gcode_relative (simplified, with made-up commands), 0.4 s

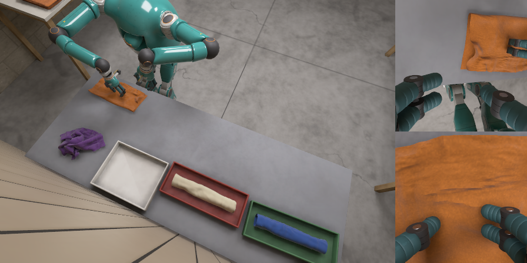R 440 11 20, 1 3 -100, 4 100 3, 43, tips 0 -31 145, 12 29 146, -12 29 146. L 416 238 200, 0 -26 -96, -1 -96 26, 40, tips 0 29 145, 12 -28 147, -12 -28 147. Base. Camera 940 769 1116, -39 -15 -91, -42 91 2

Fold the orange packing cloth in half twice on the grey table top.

T1 G91 G1 X0.2 Y0.3 Z-4.8 A0.0 B0.0 C0.0 S42.7
T2 G91 G1 X-0.2 Y0.1 Z0.5 A0.0 B0.0 C0.0 S39.9
